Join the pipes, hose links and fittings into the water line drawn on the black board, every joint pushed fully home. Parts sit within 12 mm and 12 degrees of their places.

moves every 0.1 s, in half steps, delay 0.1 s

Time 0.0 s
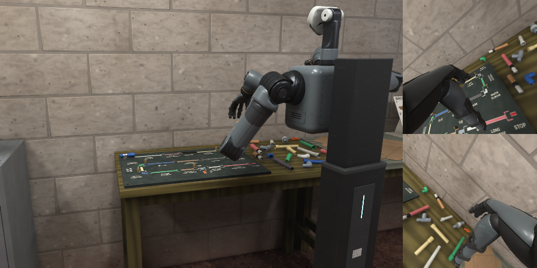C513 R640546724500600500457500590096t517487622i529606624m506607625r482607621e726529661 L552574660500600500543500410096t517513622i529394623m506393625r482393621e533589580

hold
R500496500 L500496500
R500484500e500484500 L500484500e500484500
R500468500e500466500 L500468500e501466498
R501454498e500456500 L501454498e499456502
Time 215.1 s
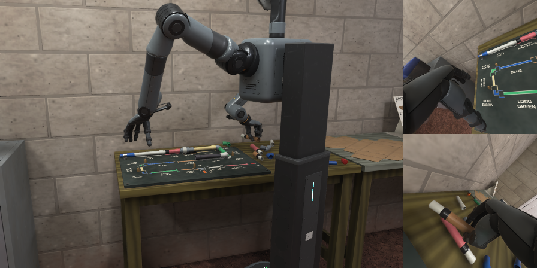C513 R574612717520597514580476555019t517531623i525566624m506566624r486543556e601512720 L436589603500600500573500431096t517513622i529394623m506393625r482393621e478472536

R494500451498530499500
R495500471498518499500
hold
hold
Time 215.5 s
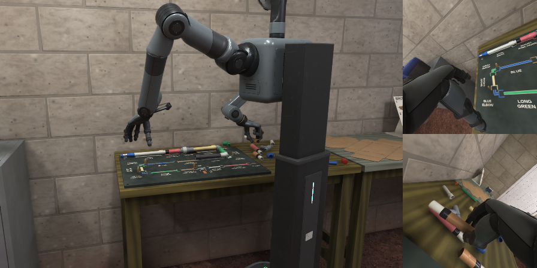C513 R573612707523597509590476537019t517531623i525566624m506566624r486543556e599517718 L436589603500600500573500431096t517513622i529394623m506393625r482393621e478472536

hold
hold
B500500501
B500500509
B500500523
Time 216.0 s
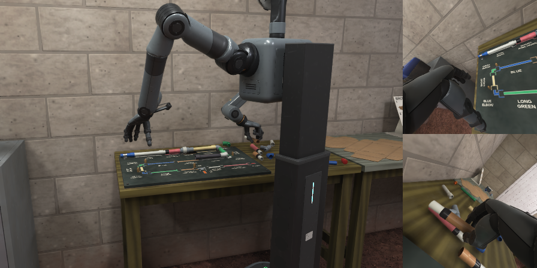C513 R573612707523597509590476537019t517531623i525566624m506566624r486543556e599517718 L436589603500600500573500432096t517513622i529394623m506393625r482393621e478472536

L501500498 B500500540
L499500496 B500500554
R497498497 B500500564
L499500496 B500500569
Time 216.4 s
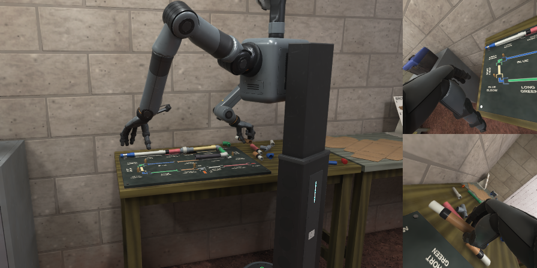C513 R559612705521597511584476548019t517531623i525566624m506566624r486543556e586516719 L437589584500600500581500442096t517513622i529394623m506393625r482393621e485472526

B500500569
R500500500 B500500565
B500500559
B500500548
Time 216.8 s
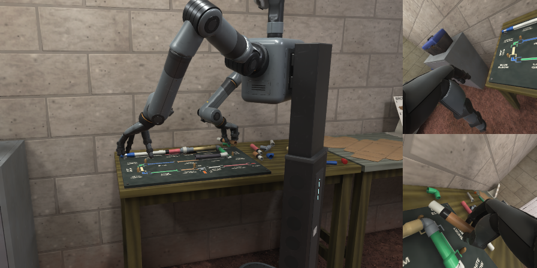C513 R537612697518597516573476564019t517531623i525566624m506566624r486543556e561517716 L443589553500600500591500459096t517513622i529394623m506393625r482393621e503472506

R502500501 B500500534
L499500502 B500500517
R503502503 L501500504
L500498506
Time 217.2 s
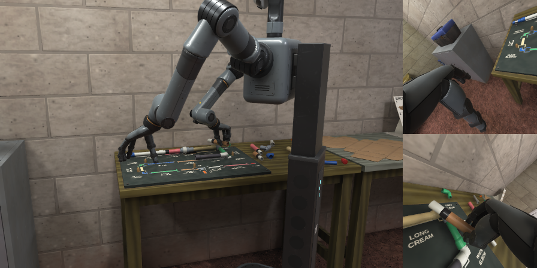C513 R529612692517597517566476571019t517531623i525566624m506566624r486543556e547517713 L447589540500600500595500468096t517513622i529394623m506393625r482393621e513472498

R501500503
hold
hold
hold
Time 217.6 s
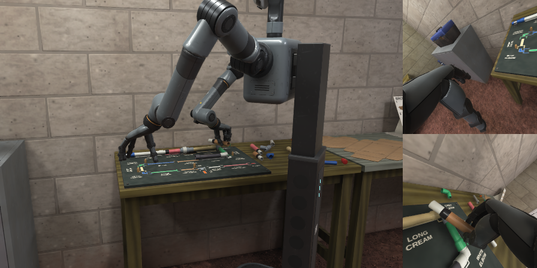C513 R529612693517597517567476570019t517531623i525566624m506566624r486543556e548517713 L447589542500600500595500467096t517513622i529394623m506393625r482393621e513472498

hold
hold
R507500481500512500500e490502492
R513500458500526500500e484504486
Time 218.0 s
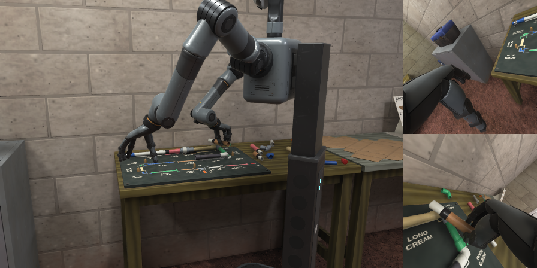C513 R530612692517597517568476569019t517531623i525566624m506566624r486543556e548517713 L447589542500600500595500467096t517513622i529394623m506393625r482393621e513472498

R515500446500532500500e488514485
R514500441500536500500
R517500440500536500500
R519500441500536500500
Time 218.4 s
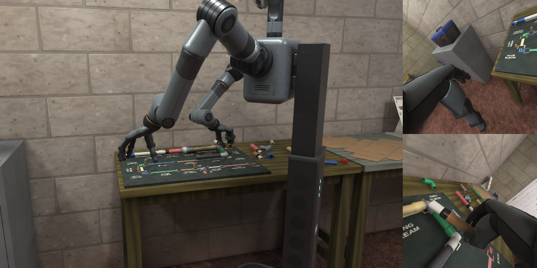C513 R533612680521597512583476550019t517531623i525566624m506566624r486543556e546519710 L447589542500600500595500467096t517513622i529394623m506393625r482393621e513472498

R518500443500536500500
R517502440500536500500
R517508440500536500500
R517516440500536500500
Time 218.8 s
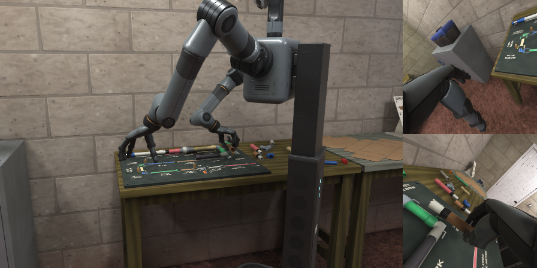C513 R537613666524597507594476525019t517531623i525566624m506566624r486543556e547526709 L447589542500600500595500467096t517513622i529394623m506393625r482393621e513472498

R517530445500534500500
R515542452499532502500
R511546468497522501500
R505542485498510499500 L499500502
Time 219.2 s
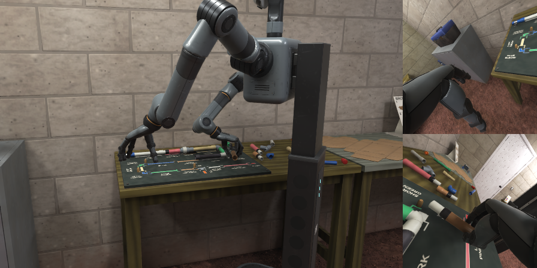C513 R540620655524597501597476501019t517531623i525566624m506566624r486543556e550534706 L447589542500600500595500467096t517513622i529394623m506393625r482393621e513472498

R502528494 L500500500
R501514496
R500504500
R500500500499500502500
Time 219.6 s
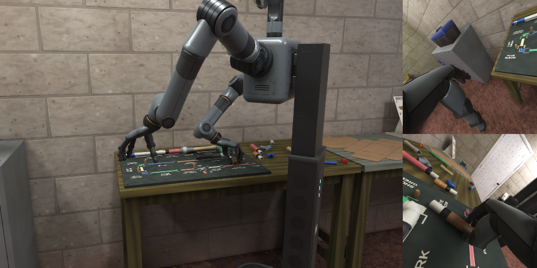C513 R541626653525597500597475499019t517531623i525566624m506566624r486543556e550538703 L447589542500600500595500467096t517513622i529394623m506393625r482393621e513472498

hold
hold
Rt501510497i500495499m500495498
Rt500503499i500498499m500498499
Rt500499500i500501500m500501500
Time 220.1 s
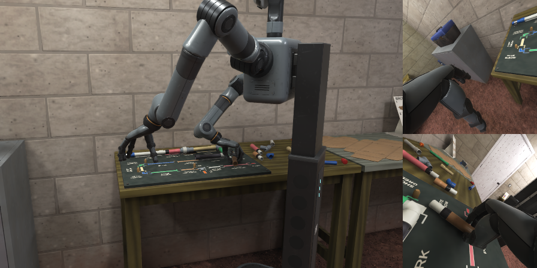C513 R541626653524597499597476499019t517531623i525566624m506566624r486543556e550538704 L447589542500600500595500467096t517513622i529394623m506393625r482393621e513472498

Rt500499500i500501500m500501500
Rt500498500i500502500m500502500
Rt500497500i500502500m500502500
Rt500492500i501505500m500505500r500499502
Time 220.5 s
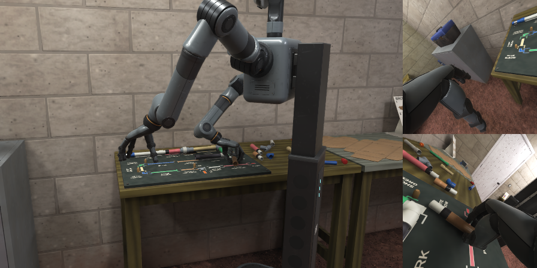C513 R541626653524597499597476499023t517529622i525568624m506569625r486543556e550538704 L447589542500600500595500467096t517513622i529394623m506393625r482393621e513472498

Rt500484501i501511500m500510500r500499505
Rt500479501i501512500m500512500r500498506
Rt500478500r500498506
Rt500479500r500499505
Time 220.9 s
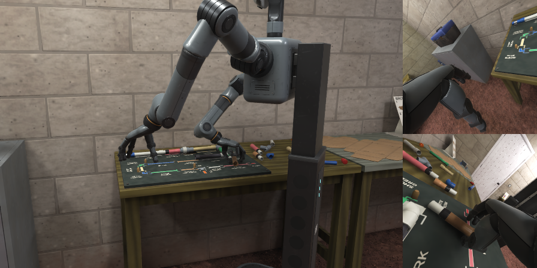C513 R541625653524597499597476499044t517520623i527580624m506580625r487541562e550537704 L447588542500600500595500467096t517513622i529394623m506393625r482393621e513472498

Rt500481500
Rt500483500r500500502
Rt500484500
R497506503t499484500
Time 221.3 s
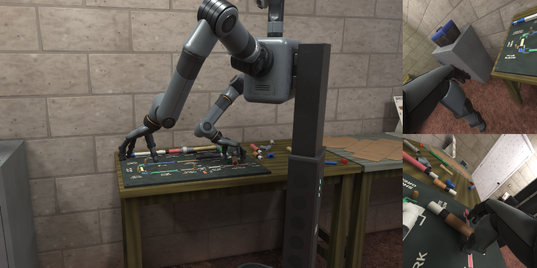C513 R541624653524597499597476499053t518512623i527582624m506582625r487540566e550537704 L447589542500600500595500467096t517513622i529394623m506393625r482393621e513472498

R497490508500500500500
R499470515501500503500
R502456530500500511500t500502500
R505456546500500517500t500511500
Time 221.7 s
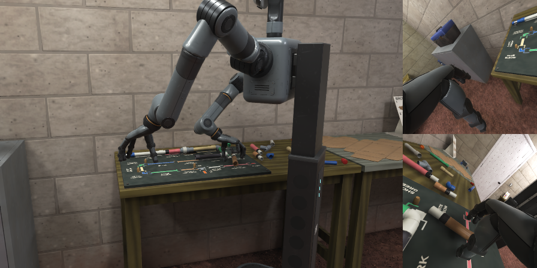C513 R541620655521598500598479499068t517498623i527582624m506582625r487540566e551535707 L447589542500600500595500467096t517513622i529394623m506393625r482393621e513472498

R506466555499500521500t500512500 L502498501
R509480554499500521500t500508500
R504490544500500517500
R500498530500500511500
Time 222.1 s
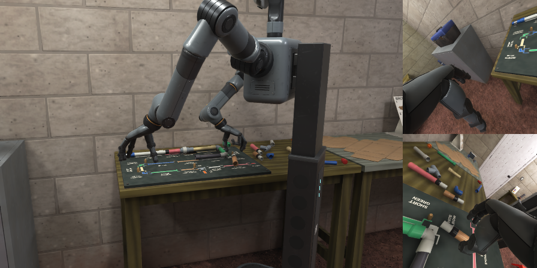C513 R542614667505600500600495499055t517510623i527582624m506582625r487540566e560524718 L447588542500600500595500467096t517513622i529394623m506393625r482393621e513472498

R500500517500500506500
R501500509501500504500 L501500498
hold
hold
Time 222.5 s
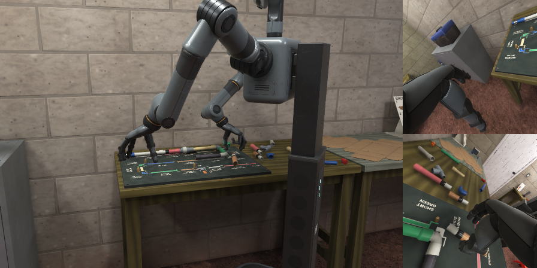C513 R541614670500600500600500499055t517511623i527582624m506582625r487540566e564521721 L447589542500600500595500467096t517513622i529394623m506393625r482393621e513472498

hold
hold
R501514498500502500500t500505500i499495500m500495500
R503530497499504502500
R503540497t500505500i500495500m500495500
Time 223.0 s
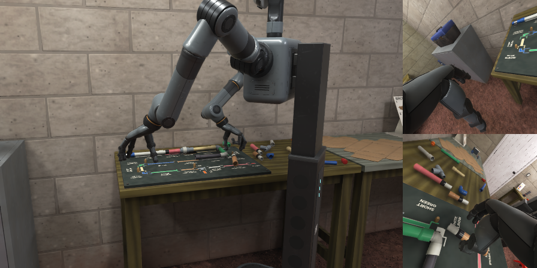C513 R541615670500600500600500498052t517512623i527581624m506581625r487540566e564522721 L447589542500600500595500467096t517513622i529394623m506393625r482393621e513472498

R503540499t500504500i500496500m500495500
R503534499t500504500i500496500m500495500
R501526498i500496500m500495500
R500516500t500504500i500496500m500495500
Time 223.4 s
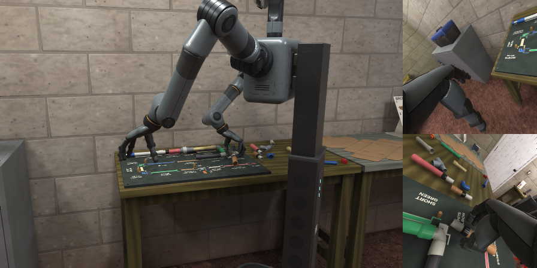C513 R542623670499600499600501497040t517518623i526575624m506574625r487540566e563526719 L447588542500600500595500467096t517513622i529394623m506393625r482393621e513472498

R500508500i500496500m500495500
R500504500t500504500i500496500m500495500
Rt500504500i500496500m500495500
Rt500504500i500496500m500495500
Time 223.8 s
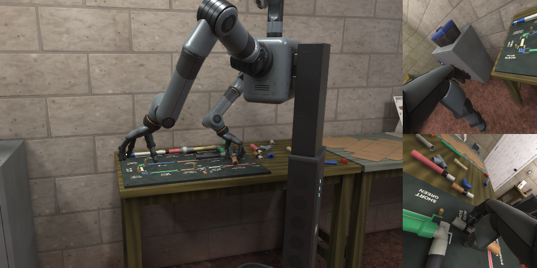C513 R542626670499600500600501497030t517522623i526570624m506568625r487540566e563528718 L447588542500600500595500467096t517513622i529394623m506393625r482393621e513472498

Rt500504500i500496500m500495500
Rt500504500i500496500m500495500
Rt500499500i500496500m500500499
Ri500496500m500501499
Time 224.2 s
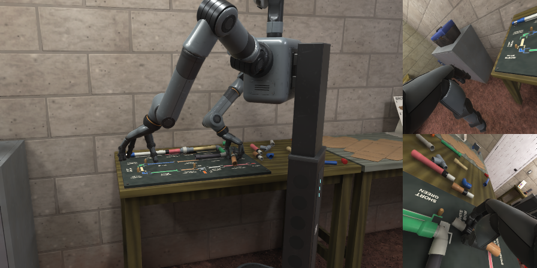C513 R542626670499600500600501497022t517525624i525565624m506563625r487540566e563528718 L447589542500600500595500467096t517513622i529394623m506393625r482393621e513472498

Rt500507499i500498500m500496499
Rt502521495i500494498m500490497r500501498
Rt503531489i499488495m500485494r500500497
Rt503532487i499486494m500484492r500500497
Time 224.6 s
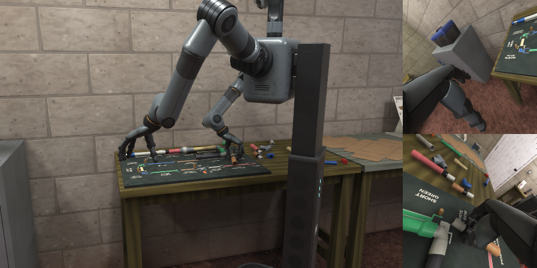C513 R542626670499600500600501497020t517526624i525563625m506562625r487540566e563528718 L447589542500600500595500467096t517513622i529394623m506393625r482393621e513472498

Rt503532488i499485494m500483492r500500497
R500496500t503531488r500500497
R494476498500504500500i499485495r500500497
R485454499500508500500r500500497
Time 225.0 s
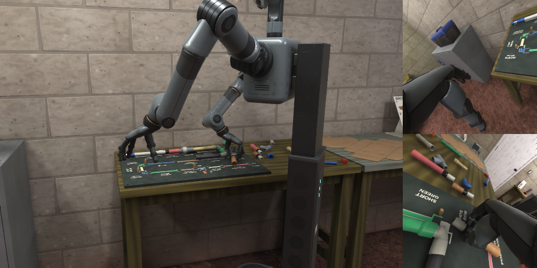C513 R542625670499600500600501497018t517527623i525562624m506562624r487540562e563527718 L447589542500600500595500467096t517513622i529394623m506393625r482393621e513472498

R468448495500518500500
R452454492500528500500t504532488r500501498
R443468493500534500500
R441482492500534500500
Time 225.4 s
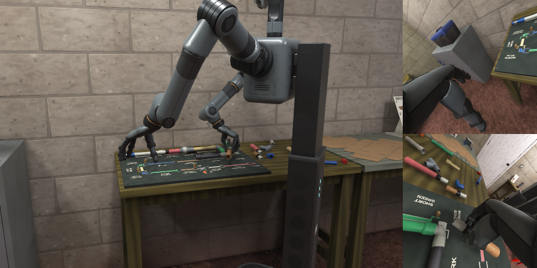C513 R535615669499600500599501484018t517527623i525562624m506562624r487541559e563523720 L447588542500600500595500467096t517513622i529394623m506393625r482393621e513472498

R442492490500534500500r500501499
R441498492500534500500
R441500492500534500500
R442500490500536500500
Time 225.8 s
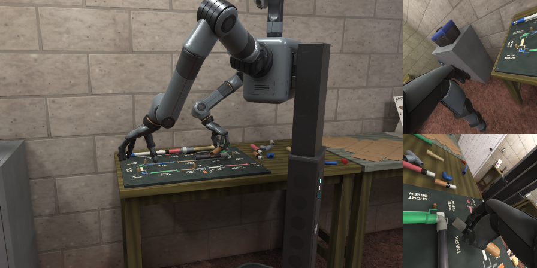C513 R522613667499600500591501459018t517527623i525562624m506562624r487542557e559525717 L447588542500600500595500467096t517513622i529394623m506393625r482393621e513472498

R442500490500536500500
R439500491500534500500
R441500492502534501500
R439500491501534503500
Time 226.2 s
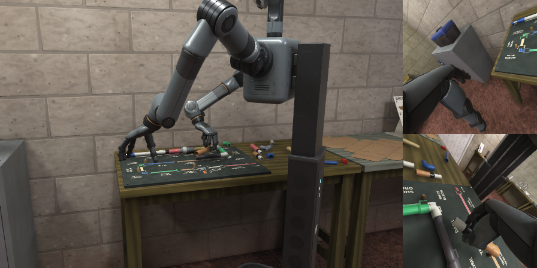C513 R509613665500600500576500436018t517527623i525562624m506562624r487542557e555528713 L447588542500600500595500467096t517513622i529394623m506393625r482393621e513472498

R439500491499534502500
R442500490500534500500
R442500490500534500500
R441502492499534502500
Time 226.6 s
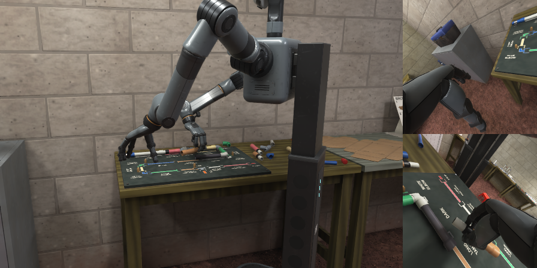C513 R495613663501600500557500418018t517527623i525562624m506562624r487542557e551531709 L447588542500600500595500467096t517513622i529394623m506393625r482393621e513472498

R444508491499534502500
R452514492502530501500
R466522494502520501500
R480528497499512502500
